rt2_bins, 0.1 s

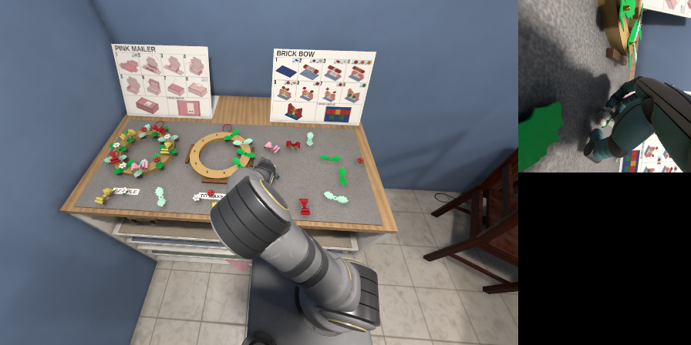R 485 134 863, 32 -56 -77, 87 50 0, 22, tips 13 15 91, 13 63 91, 5 36 62. Base. Camera 12 164 1502, 58 3 -81, 6 -100 0

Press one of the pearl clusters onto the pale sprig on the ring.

0 128 128 128 128 128 128 204 128 128 128 128 128 128 128 128 128 128 128 128
